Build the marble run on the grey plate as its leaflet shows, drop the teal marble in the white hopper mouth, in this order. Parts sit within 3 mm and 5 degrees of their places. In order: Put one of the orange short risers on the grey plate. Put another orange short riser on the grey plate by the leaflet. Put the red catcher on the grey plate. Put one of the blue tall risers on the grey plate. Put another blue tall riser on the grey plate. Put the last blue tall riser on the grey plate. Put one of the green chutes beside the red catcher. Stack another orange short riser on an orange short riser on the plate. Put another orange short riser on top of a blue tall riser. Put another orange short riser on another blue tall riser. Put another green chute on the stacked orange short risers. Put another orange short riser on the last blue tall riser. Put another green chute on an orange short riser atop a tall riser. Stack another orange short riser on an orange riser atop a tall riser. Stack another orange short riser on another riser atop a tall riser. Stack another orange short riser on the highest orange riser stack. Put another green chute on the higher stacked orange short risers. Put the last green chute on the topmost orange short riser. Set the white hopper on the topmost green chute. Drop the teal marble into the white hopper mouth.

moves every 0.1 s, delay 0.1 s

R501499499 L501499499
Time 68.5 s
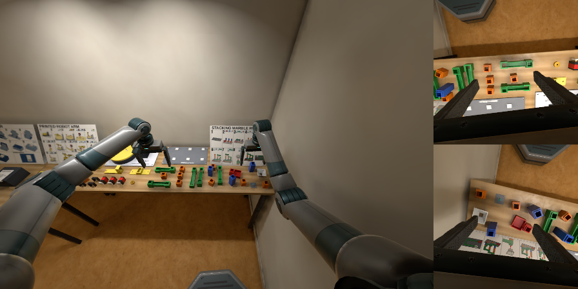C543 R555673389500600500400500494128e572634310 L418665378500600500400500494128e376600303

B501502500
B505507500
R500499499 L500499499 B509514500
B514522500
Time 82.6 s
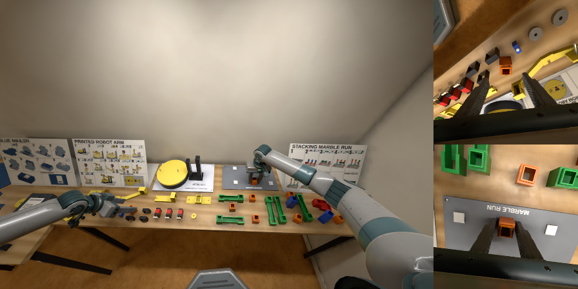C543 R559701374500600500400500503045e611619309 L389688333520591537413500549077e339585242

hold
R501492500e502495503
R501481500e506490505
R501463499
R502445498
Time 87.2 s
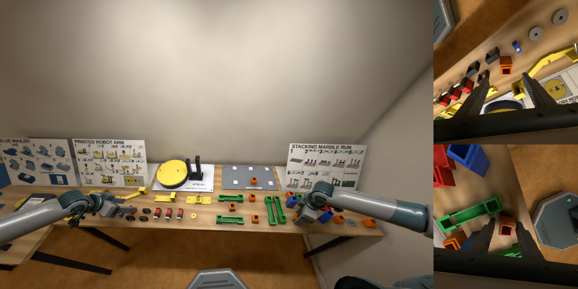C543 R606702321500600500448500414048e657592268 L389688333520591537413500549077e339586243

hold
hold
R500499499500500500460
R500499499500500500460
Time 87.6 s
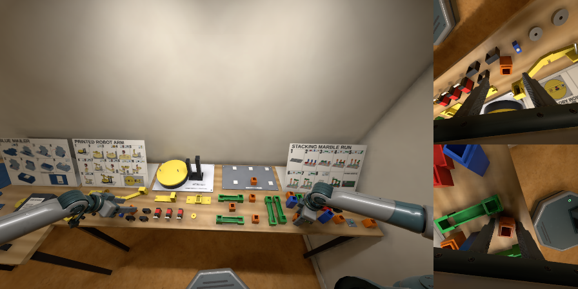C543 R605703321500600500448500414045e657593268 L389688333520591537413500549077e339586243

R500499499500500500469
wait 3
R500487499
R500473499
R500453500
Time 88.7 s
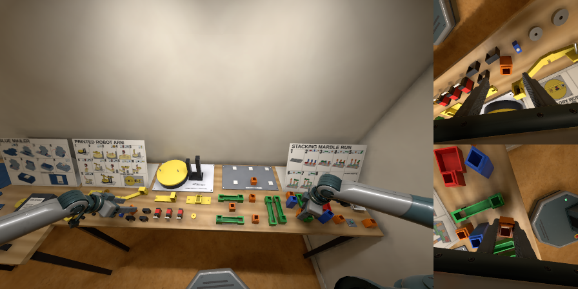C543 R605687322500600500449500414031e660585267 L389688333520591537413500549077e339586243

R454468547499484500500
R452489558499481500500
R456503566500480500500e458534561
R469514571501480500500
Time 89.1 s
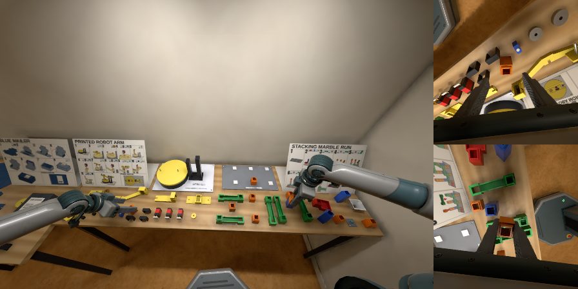C543 R593674335500600499462499407031e654590279 L389688333520591537413500549077e339586243

R481522574501481500500
R493528574501481500500
R501532571502482500500
R505533559502486500500
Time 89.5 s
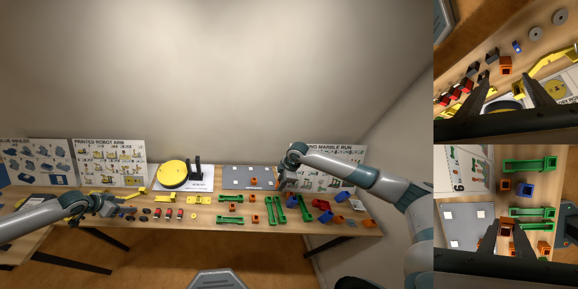C543 R585680357500600498482498402031e641598295 L389688333520591537413500549077e339586243

R505532543502489500500
R504523525
R503513512
hold
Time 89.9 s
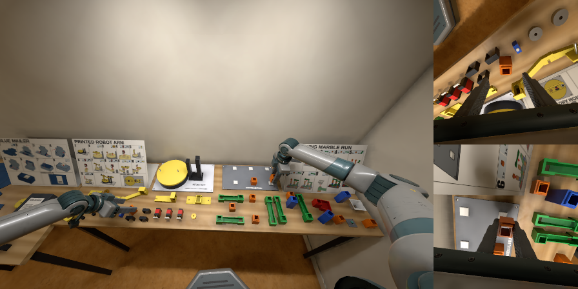C543 R586690372499600499496499400031e632603303 L389688332520591537413500549077e339585242

hold
hold
hold
R501507500500500499500
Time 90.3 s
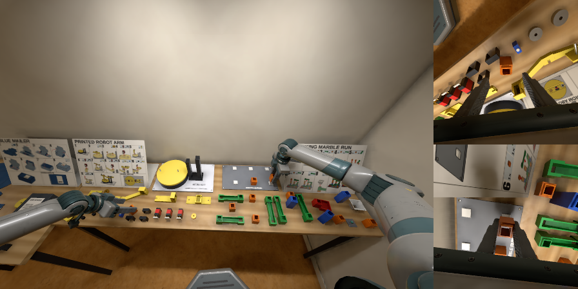C543 R586691374500600500497500400031e631604304 L389688333520591537413500549077e339585242

R501514500
R501520499
R501521499
R500519499501500500500
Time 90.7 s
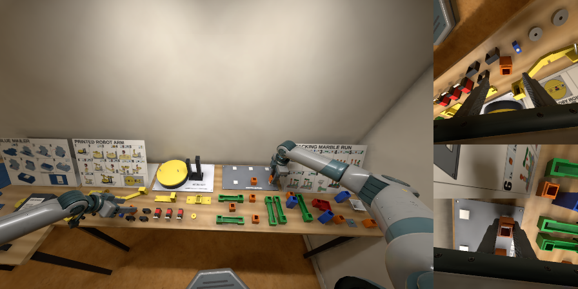C543 R586695374500600499497499400031e630605304 L389688333520591537413500549077e339586242

R500516499
R501512499
R500509499
hold
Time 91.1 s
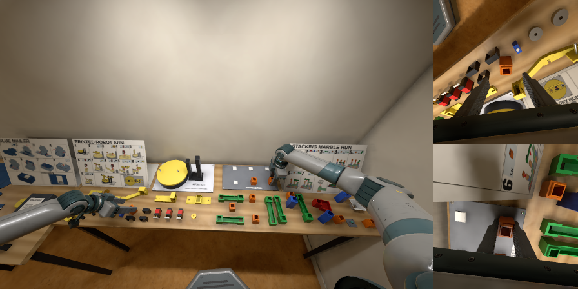C543 R586700374500600500497500400031e628608304 L389688333520591537413500549077e339586242

hold
hold
R500500499500500500514
hold
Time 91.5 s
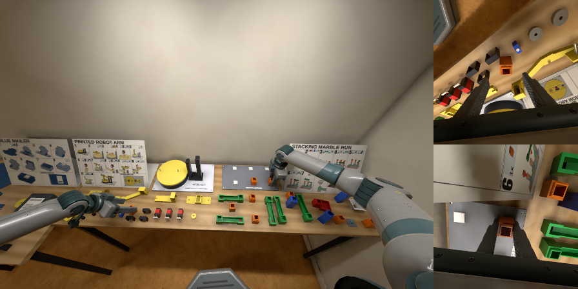C543 R586701374500600500497500400031e628608304 L389688333520591537413500549077e339586243

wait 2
R501499499
hold
R501497499
R501487499
R501472499
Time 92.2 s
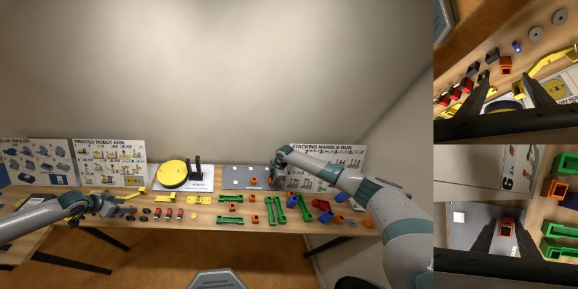C543 R586701374500600500497500400045e628608304 L389688333520591537413500549077e339586242

R501452499
R503436496500501500500e520471500
R511430484500502500500e529466492
R522434469500504500500
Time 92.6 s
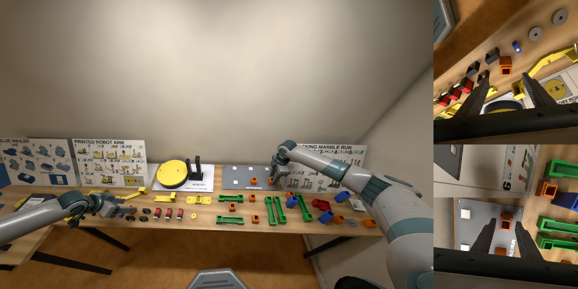C543 R586690374500600500497500400045e631603304 L389688332520591537413500549077e339585242

R534451452499506501500
R544469440499508501533
R554487437499509501500
R562498440499509500500
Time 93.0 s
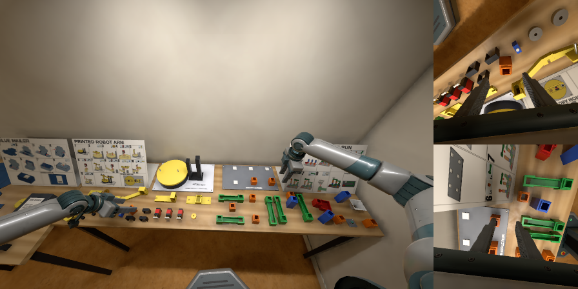C543 R594673363501600501491501400056e645593294 L389688332520591537413500549077e339585242

R570505450499509500500
R576508461499509500500
R579511472499509501500
R579514480500509500500
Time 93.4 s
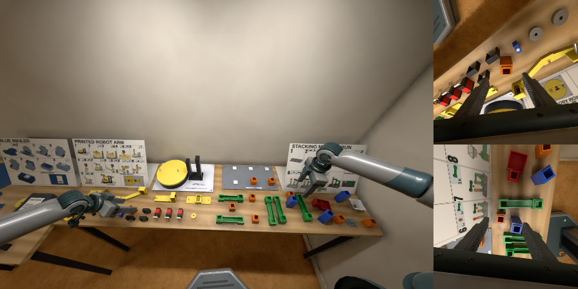C543 R614673347500600500482500402078e657584276 L389688333520591537413500549077e338585243

R568518486500507500500
R553520490500505500500
R533515494500503500500
hold
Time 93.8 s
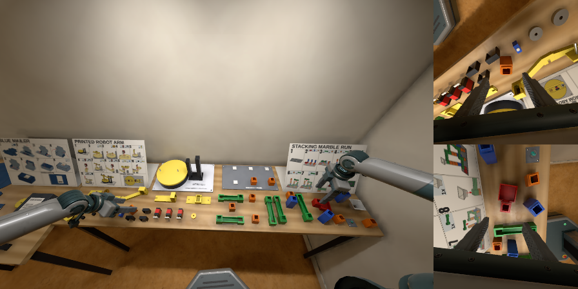C543 R636678342500600500474500403078e662578267 L389688333520591537413500549077e338586243

R506503498
hold
hold
hold
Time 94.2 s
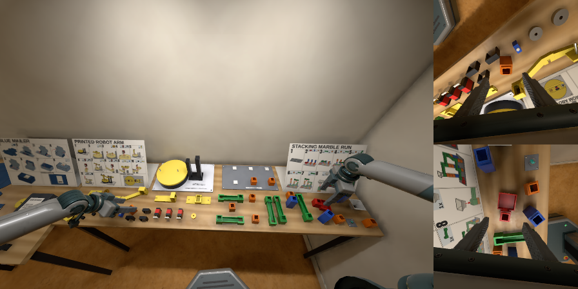C543 R640681341500600500472500404078e662578266 L389688333520591537413500549077e338586243

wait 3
R499499499
hold
hold
R500514501500499500470
R500528502500498500500
R500539502
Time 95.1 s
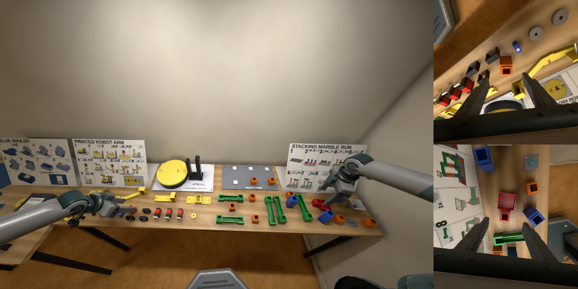C543 R640681341500600500472500404063e662578267 L389688333520591537413500549077e338586243

R501541501
R500538500e491519511
R500535498
R500528499
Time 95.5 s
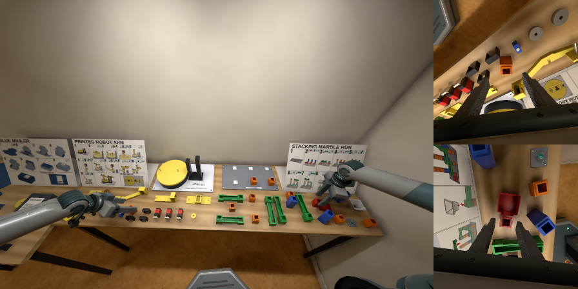C543 R640694342499600499474499403048e659585270 L389688333520591537413500549077e338585243

R500522499501500499500
R500515499
R500509500
hold
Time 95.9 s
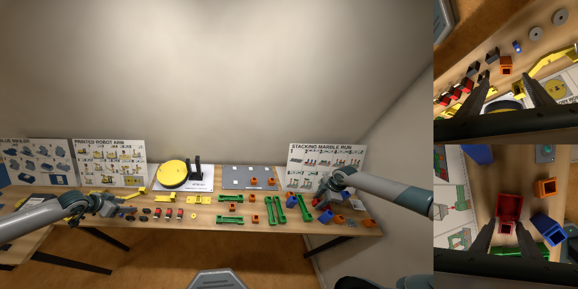C543 R640702341500600500474500403048e657589272 L389688333520591537413500549077e338586243

hold
R500500499
R500499499500500500460
R500499499500500500460
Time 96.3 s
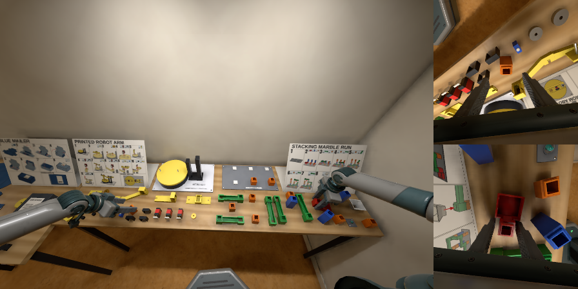C543 R640703342500600500474500403048e657590272 L389688333520591537413500549077e338586243

R500499499500500500460
R500499499500500500490
R500499499500500500490
R500499499500500500490
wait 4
R500486499
R499471499
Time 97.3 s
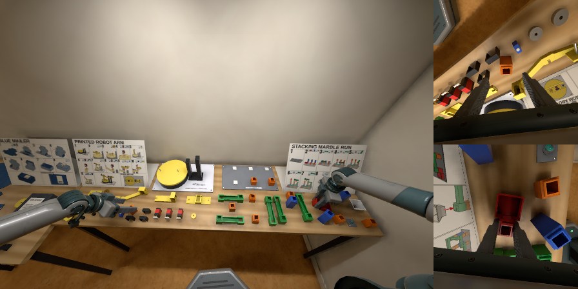C543 R640703342500600500474500403031e657590272 L389688333520591537413500549077e338586243

R498449500500501500500
R494434501500504500500
R482430504500514501500
R468437508500525501500
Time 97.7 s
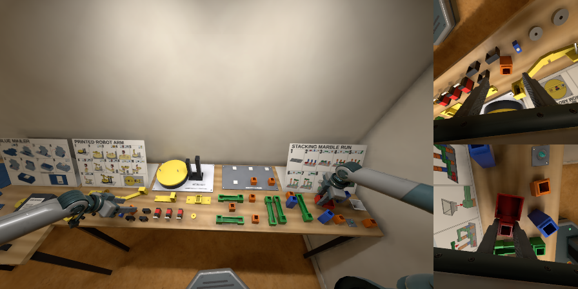C543 R640692342501600500473500404031e660583269 L389688333520591537413500549077e338586243

R455455513500534501500
R447473516499540500500
R443488517499543500500
R442496517500544500500
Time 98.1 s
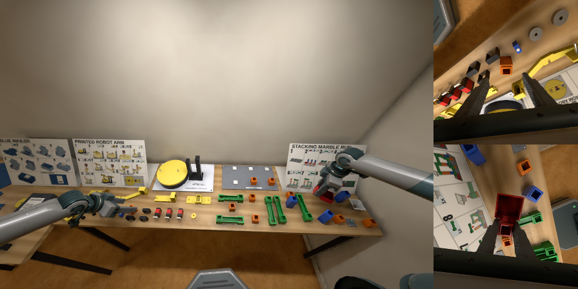C543 R628675345500600500446500416031e660580271 L389688333520591537413500549077e339586243

R441501517500545500500e479526533
R441502517500545500500
R441502517500545500500
R441502517500545500500
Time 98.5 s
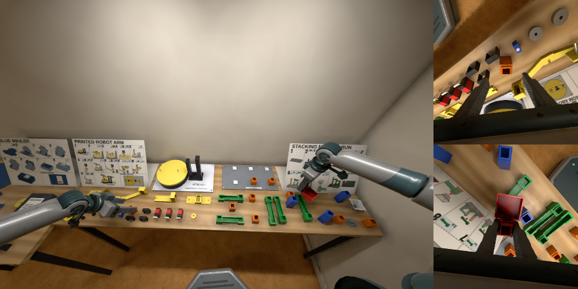C543 R611675351500600500413500450031e654588280 L389688333520591537413500549077e338585243

R442503518500545500500
R442503517500545501500
R442503517501545500500
R442503517501545500500
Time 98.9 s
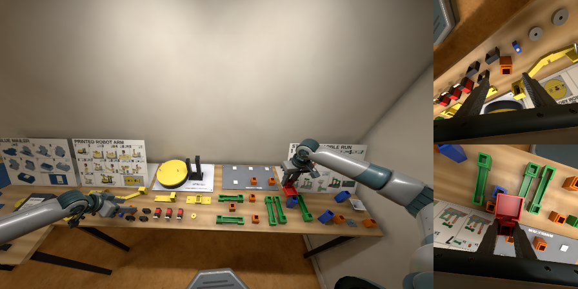C543 R593676356500600499400500496031e645597291 L389688333520591537413500549077e339585243

R442502517501545500500
R442503517500545500500
R441503517500545501500
R442503517501545500500
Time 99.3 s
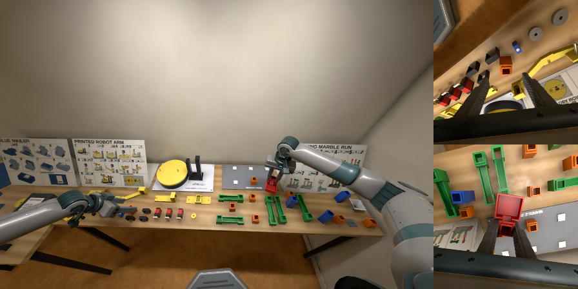C543 R575677362500600500409500542031e633606300 L389688333520591537413500549077e339585242

R442502517501545500500e449523528
R442503517501545500500e447521527
R442503517501545500500
R442505517501544501500
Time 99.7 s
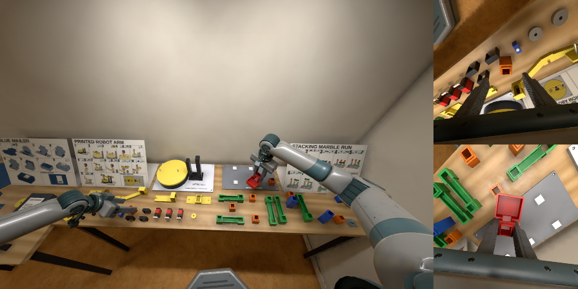C543 R557678367500600500439500579031e618614308 L389688333520591537413500549077e339585242

R443512517501544500500
R446520516500542500500
R456530512500534500500
R470534508501524500500
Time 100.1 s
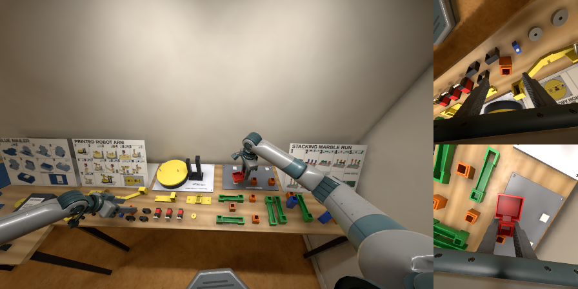C543 R539682373500600500482501598031e601621314 L389688332520591537413500549077e339585242

R484528504
hold
R499506500501502501500
hold
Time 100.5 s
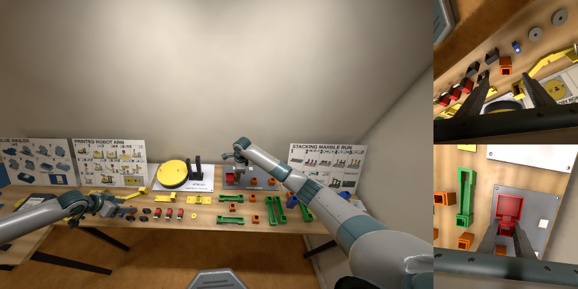C543 R532690375500600500502500600031e591626314 L389688332520591537413500549077e339585242

hold
hold
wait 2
R502499499
R503499499
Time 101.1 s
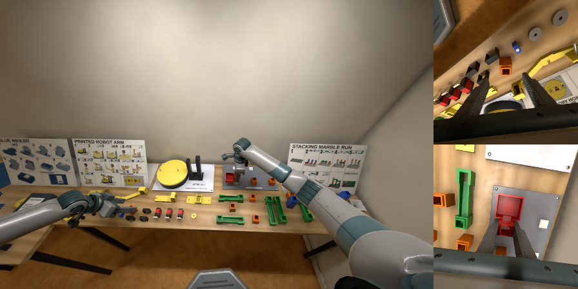C543 R532691375500600500503500600031e591626314 L389688332520591537413500549077e339585242

hold
hold
hold
hold
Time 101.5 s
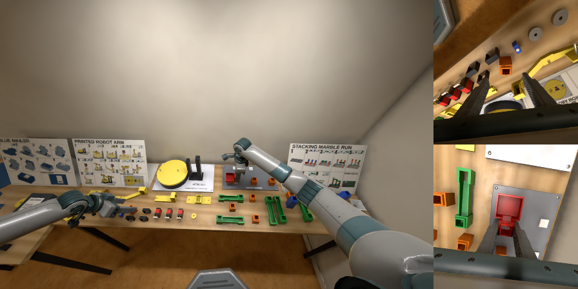C543 R532691375500600500503500600031e591626314 L389688332520591537413500549077e339585242

R501506499
R502513499
R502520499
R502521499500500499500e495503499
R501518499
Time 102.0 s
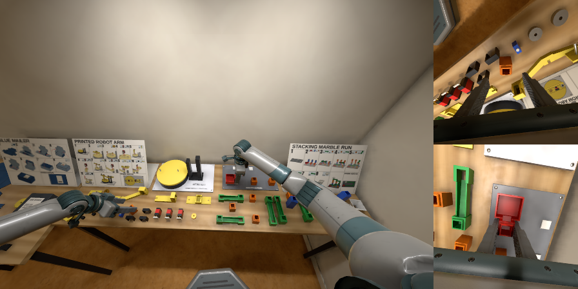C543 R532695375500600500503500600031e591627313 L389688332520591537413500549077e339585242

R501514499
R501511499
R501509499
R501507499
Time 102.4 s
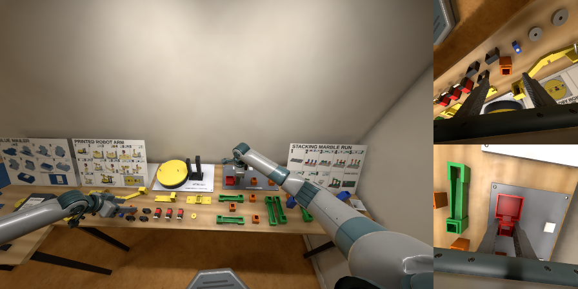C543 R532700375500600500503500600031e590628313 L389688333520591537413500549077e339585242

hold
hold
hold
R502500499500500500514
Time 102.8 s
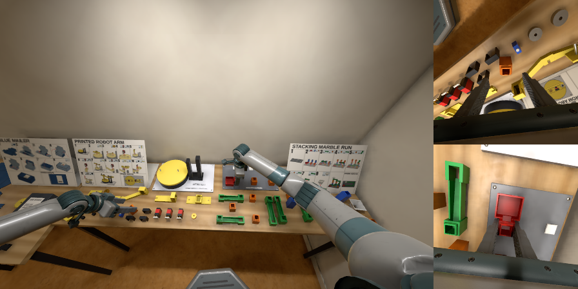C543 R532701375500600500503500600031e590628312 L389688333520591537413500549077e339585242

hold
hold
hold
R500498499
hold
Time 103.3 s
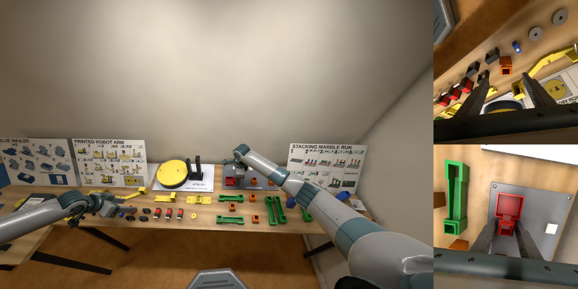C543 R532701375500600500503500600045e590628312 L389688333520591537413500549077e339585242

R500492499
R501481499
R501463499
R503444499
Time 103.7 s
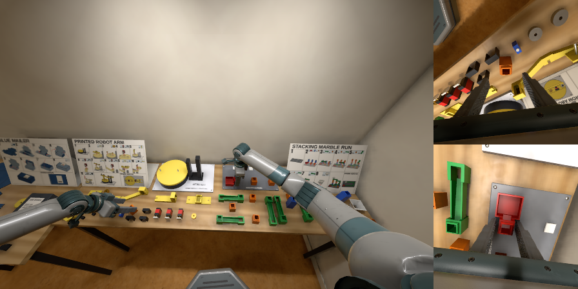C543 R532699375500600500503500600045e590628312 L389688332520591537413500549077e339585242

R511433495500499500500e519479512
R525431487500496500500e531477507
R542442478499493500500e546479496
R559460470499490500500e558483482
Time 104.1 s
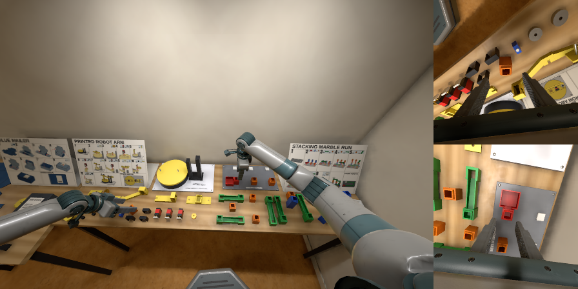C543 R536679374500600501501499600045e596623315 L389688332520591537413500549077e339585242

R570479464499489500500e566486470
R577492460499488500500
R579498459499487500500
R579501459499487500500
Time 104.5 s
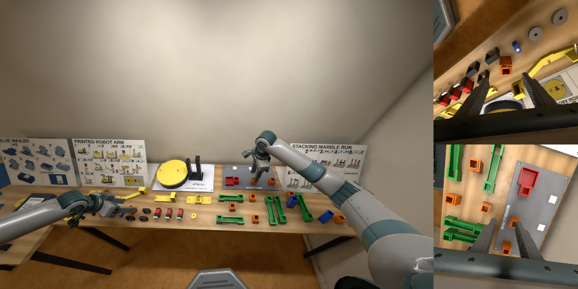C543 R556672364500600501489499599045e615618307 L389688332520591537413500549077e339585242

R578501459499487500533
R578501459499487499500
R578501460499487499500
R578501460499486500500e557457446
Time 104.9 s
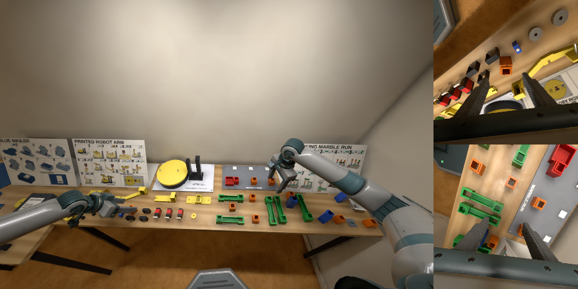C543 R580672352500600500476500597078e636612291 L389688333520591537413500549077e339585242

R579501460500487500500
R578500460500487500500
R578500459500487500500
R578500460500487500500
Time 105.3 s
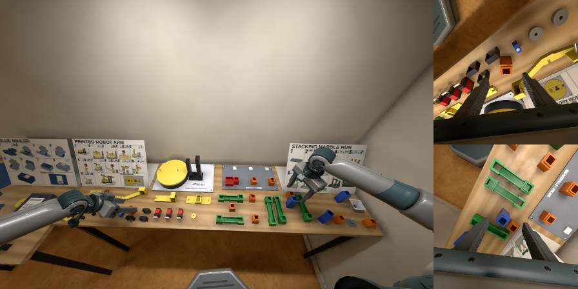C543 R604673340500600500462500593078e653598274 L389688333520591537413500549077e338585243

R577501460500487500500
R576502461500487500500
R568506465500488500500
R556510471500491500500
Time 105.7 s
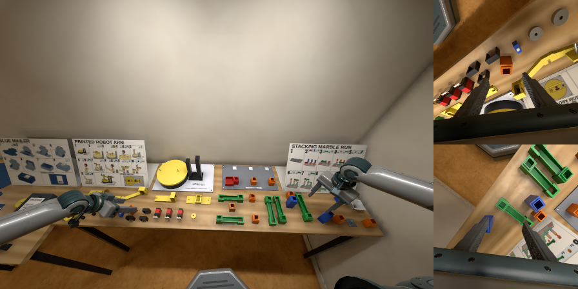C543 R627674328500600500449500586078e664578259 L389688333520591537413500549077e338586243

R539512480500494500500
hold
R510504494
hold
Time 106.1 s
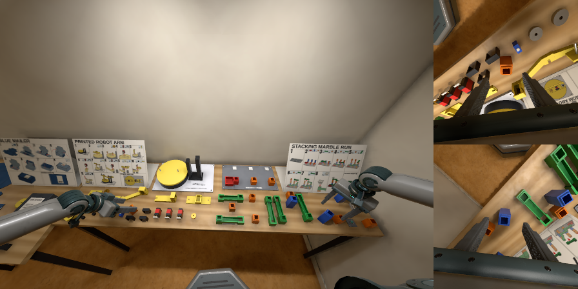C543 R639677322499600500444499583078e666567254 L389688333520591537413500549077e338586243

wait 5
R499499499
hold
hold
R498513499500499500470
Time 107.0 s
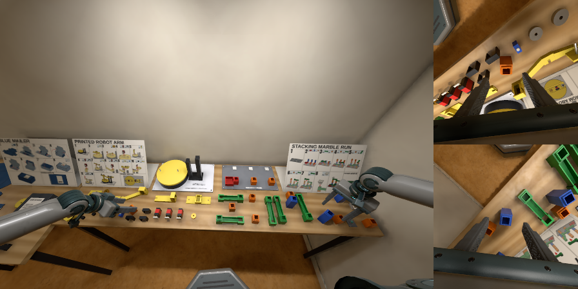C543 R639678322500600500444500583078e666566253 L389688333520591537413500549077e338586243

R498527499500498500500
R498537499
R499537500
R500531500500499499500
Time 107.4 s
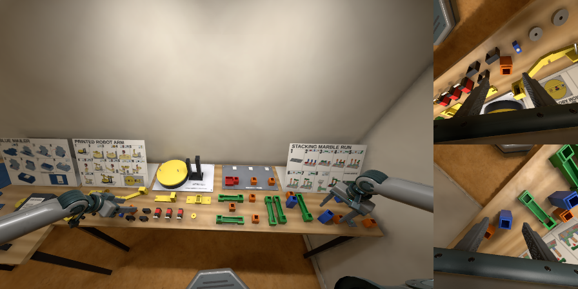C543 R639684321500600500442500582078e666571254 L389688333520591537413500549077e339586243

R500524499
R500516498
R500510499
R500505499
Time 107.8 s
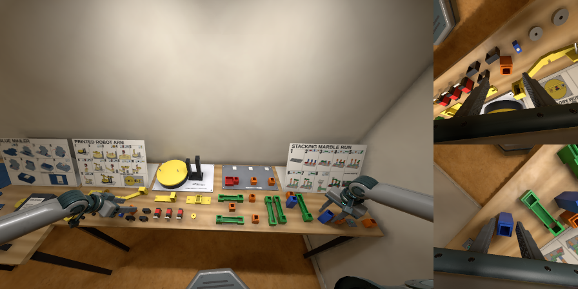C543 R639692322500600499442501581048e664578255 L389688333520591537413500549077e338586243

hold
hold
R500499499500500500460
R500499499500500500460
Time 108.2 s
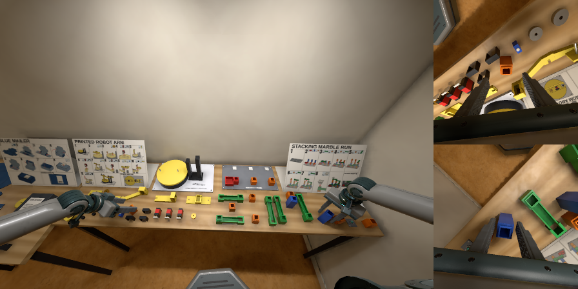C543 R639694322500600500442501581048e664580255 L389688333520591537413500549077e338586243

R500499499500500500463
hold
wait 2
R499487499
R498474501
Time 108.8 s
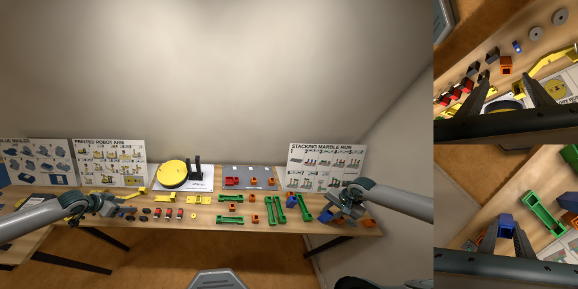C543 R639694322500600499442501581031e664580255 L389688333520591537413500549077e338586243

R490458509500497500500
R479450519500493500500
R465451532499487500500
R456456543499483499500
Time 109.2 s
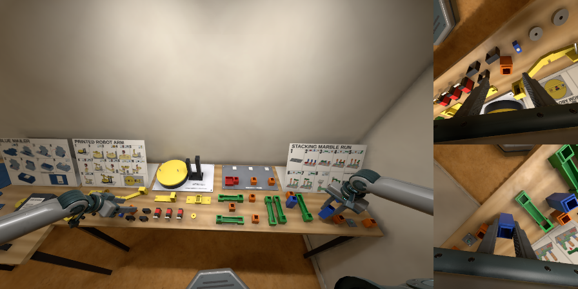C543 R635682325501600500439501579031e665575256 L389688333520591537413500549077e338586243

R449463550499480499500e480542542
R445467554499479499500
R444469555499479499500
R443470555499479499500
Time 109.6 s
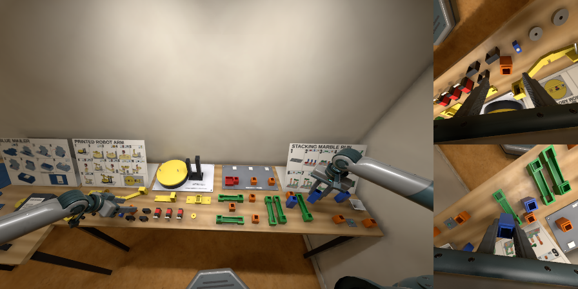C543 R620671340501600498424502565031e660585265 L389688333520591537413500549077e338586243

R444470556500479498500
R446470557500479498500
R448469559500479498500
R453469562500479498500
